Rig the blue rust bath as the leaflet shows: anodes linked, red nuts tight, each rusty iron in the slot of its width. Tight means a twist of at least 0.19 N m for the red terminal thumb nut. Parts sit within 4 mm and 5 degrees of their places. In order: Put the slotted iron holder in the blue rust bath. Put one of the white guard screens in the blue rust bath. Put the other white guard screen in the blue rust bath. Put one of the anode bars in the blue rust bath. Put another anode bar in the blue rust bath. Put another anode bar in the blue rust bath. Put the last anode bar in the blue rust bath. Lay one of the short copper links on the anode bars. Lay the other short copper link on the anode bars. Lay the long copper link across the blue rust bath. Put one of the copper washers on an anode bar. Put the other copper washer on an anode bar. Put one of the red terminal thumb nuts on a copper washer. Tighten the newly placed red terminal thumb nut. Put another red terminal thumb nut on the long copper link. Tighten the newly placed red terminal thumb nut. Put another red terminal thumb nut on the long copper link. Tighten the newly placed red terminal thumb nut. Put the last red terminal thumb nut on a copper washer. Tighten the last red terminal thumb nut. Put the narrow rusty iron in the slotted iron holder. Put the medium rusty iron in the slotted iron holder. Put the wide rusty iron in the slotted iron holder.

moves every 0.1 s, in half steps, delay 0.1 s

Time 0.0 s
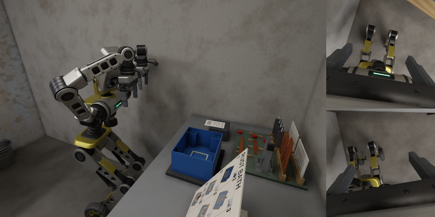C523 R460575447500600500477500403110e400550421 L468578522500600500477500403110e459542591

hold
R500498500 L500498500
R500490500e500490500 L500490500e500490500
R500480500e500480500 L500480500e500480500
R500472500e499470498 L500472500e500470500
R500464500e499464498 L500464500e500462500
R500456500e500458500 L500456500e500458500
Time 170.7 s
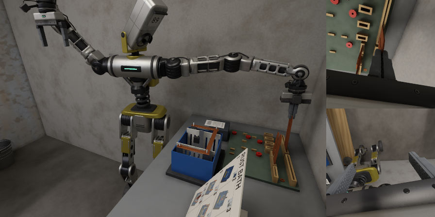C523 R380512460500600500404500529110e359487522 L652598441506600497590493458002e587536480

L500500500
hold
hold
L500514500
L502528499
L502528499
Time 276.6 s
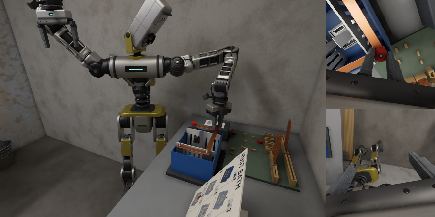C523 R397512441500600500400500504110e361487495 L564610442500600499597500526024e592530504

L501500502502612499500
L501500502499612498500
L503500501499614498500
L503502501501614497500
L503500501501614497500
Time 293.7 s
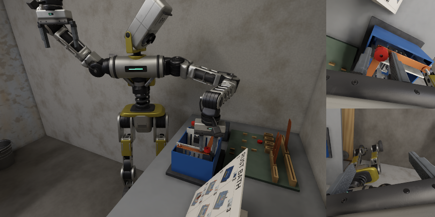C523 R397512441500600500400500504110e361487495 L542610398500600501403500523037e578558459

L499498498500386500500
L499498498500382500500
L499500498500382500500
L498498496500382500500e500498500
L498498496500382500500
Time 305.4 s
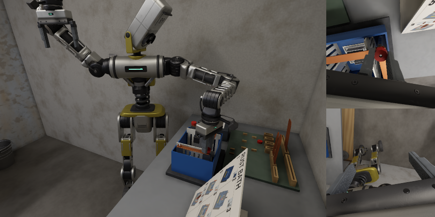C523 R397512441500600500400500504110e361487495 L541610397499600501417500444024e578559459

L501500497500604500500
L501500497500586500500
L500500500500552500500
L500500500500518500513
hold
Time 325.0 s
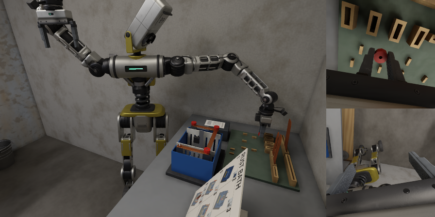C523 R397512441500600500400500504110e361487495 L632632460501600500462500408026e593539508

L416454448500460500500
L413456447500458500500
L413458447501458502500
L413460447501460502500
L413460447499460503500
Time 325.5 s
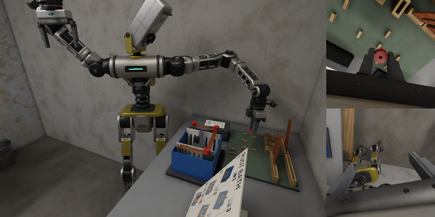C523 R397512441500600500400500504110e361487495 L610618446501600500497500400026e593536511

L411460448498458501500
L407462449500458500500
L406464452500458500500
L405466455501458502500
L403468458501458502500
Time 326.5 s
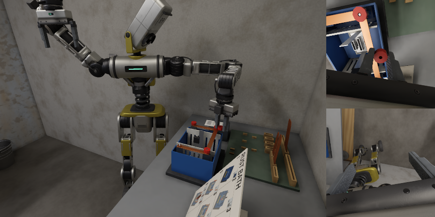C523 R397512441500600500400500504110e361487495 L559599421500600500568500427026e592547486

L396480472501456502500
L394482473500456500500
L394480473500456500500
L396484474500456500500
L404496475500458500500
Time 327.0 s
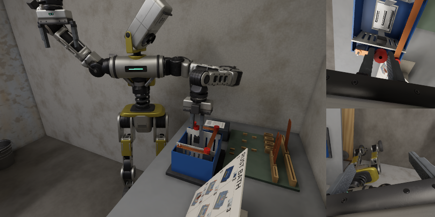C523 R397512441500600500400500504110e361487495 L530594413500600500592500460026e582552462

L434520484500472500500
L468538492499488503500
L490530498499496503500
hold
hold
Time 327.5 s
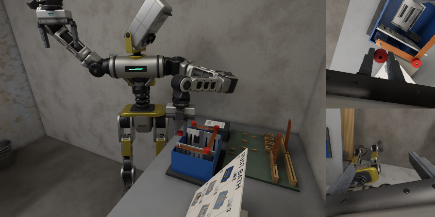C523 R397512441500600500400500504110e361487495 L515598409500600500598500481026e573556452

hold
L500518500
L501536502
L500540500
L500534500
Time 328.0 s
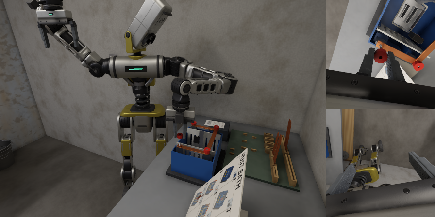C523 R397512441500600500400500504110e361487495 L515602409500600500598500481026e573557452

L498518501
L500506500
L500500500
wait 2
L500504500
L500508500
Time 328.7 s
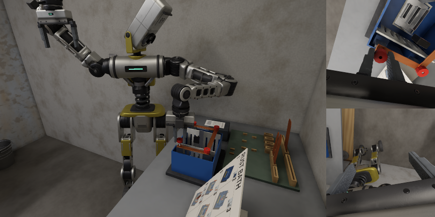C523 R397512441500600500400500504110e361487495 L515607409500600500598500481026e573559453

L500512500
L500510500
L500506500
hold
hold
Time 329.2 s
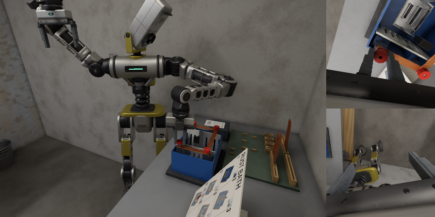C523 R397512441500600500400500504110e361487495 L515609409500600500598500481026e573560453

hold
L500504500
L500508500502506499500
L500506500502546499500
L500502500500590500500
L500500500498610501500
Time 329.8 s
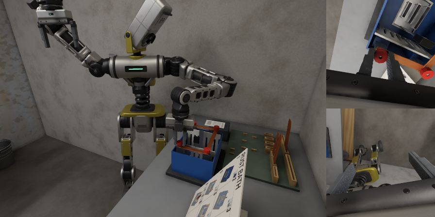C523 R397512441500600500400500504110e361487495 L515610409500600501594500467026e572560453

L500500500498614501500e502488499
L500500500500614500500
L500500500500614500500
L500500500498614501500
L500500500501614502500
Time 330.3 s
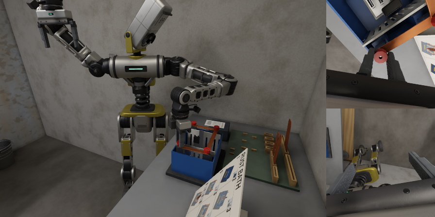C523 R397512441500600500400500504110e361487495 L515610409500600500518500402026e573558452

L500500500500614500500
L498500501500614500500
L498500501501614502500
L498500501501614502500
L500500500500614500500e502490499
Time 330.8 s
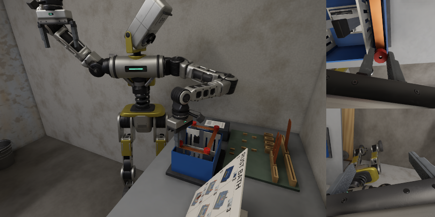C523 R397512441500600500400500504110e361487495 L515610409500600500422500437026e573557453

L500500500500616500500
L500502500500614500500
L500502500500610500500
L500500500500590500500
L500500500500562500500
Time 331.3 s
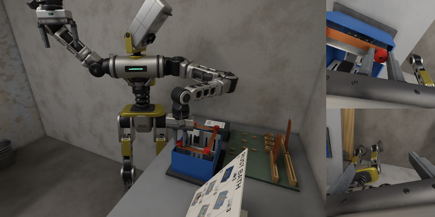C523 R397512441500600500400500504110e361487495 L515610409500600500407500537026e574555452

L500500500500532500500
L500500500500512500511
hold
hold
hold
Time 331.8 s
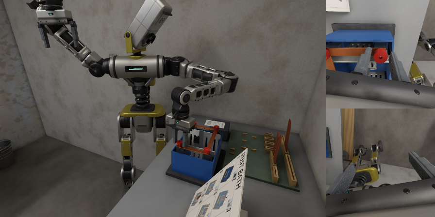C523 R397512441500600500400500504110e361487495 L515610409500600500422500563037e574555452

L500500500500492500500
L500500500500450500500
L500500500500406500500
L500498500500386500500e500500500
L500498500500382500500
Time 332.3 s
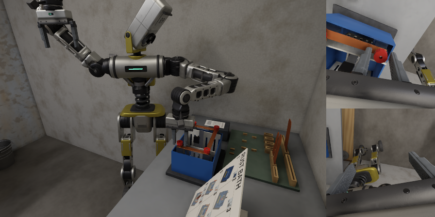C523 R397512441500600500400500504110e361487495 L515610410500600500402500521037e573555452

L500498500500382500500
L500498500501382502500
L499498498501380502500
L500498500500380500500
L500498500500382500500
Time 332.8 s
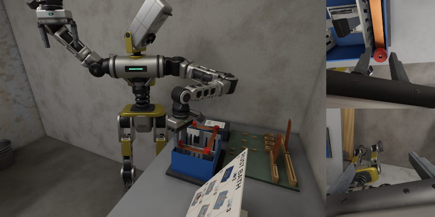C523 R397512441500600500400500504110e361487495 L515610409499600500438500421037e573556453

L500500500500382500500e500500500
L500500500500382500500
L500500500500382500500
L500500500500382500500
L500500500500382500500
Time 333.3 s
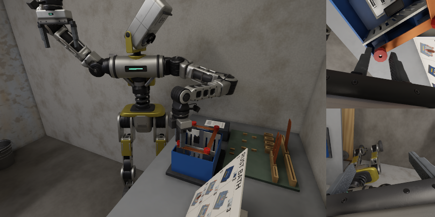C523 R397512441500600500400500504110e361487495 L515609409500600500543500410037e573558453

L500500500500382500500
L500500500500382500500
L500500500500380500500
L500500500500380500500e500502500
L500500500500382500500
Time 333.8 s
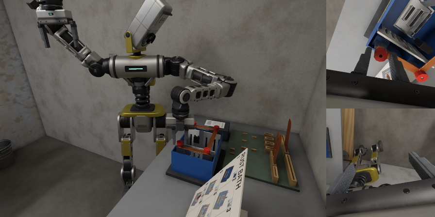C523 R397512441500600500400500504110e361487495 L515609409500600500600500499037e573560453

L500500500500382500500
L500500500500382500500
L500500500500382500500
L500500500500382500500
L500500500500384500500
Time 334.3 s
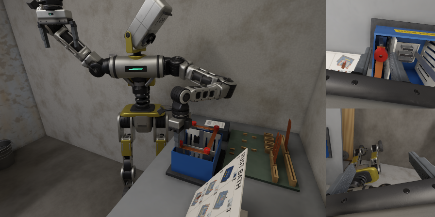C523 R397512441500600500400500504110e361487495 L515609409500600500545500589037e572562453

L500500500500396500500e500502500
L498500501501414502463
L500500500500450500500
hold
L500500500500498500500
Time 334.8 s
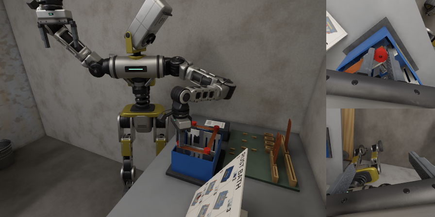C523 R397512441500600500400500504110e361487495 L515609409500600500474500597025e572563453

hold
hold
L500500500500550500500
L500500500500600500500
L500500500500616500500
L500500500500618500500
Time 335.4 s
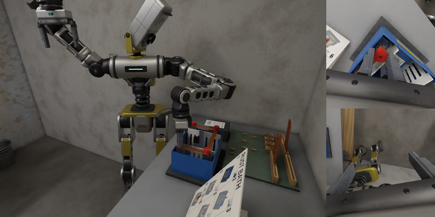C523 R397512441500600500400500504110e361487495 L515609409500600500510500600025e572563453

L502500499500618500500
L502500499500618500500
L500500500500618500500
L500500500500618500500
L500500500500620500500e504486500
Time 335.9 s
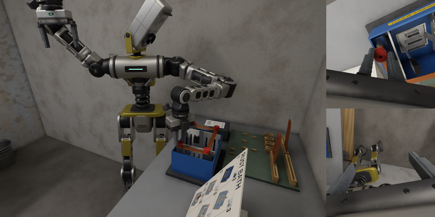C523 R397512441500600500400500504110e361487495 L515609410500600500593500536025e572561453

L500500500498620501500
L500500500500618500500
L499500498500618500500
L499500498500618500500
L500500500500618500500
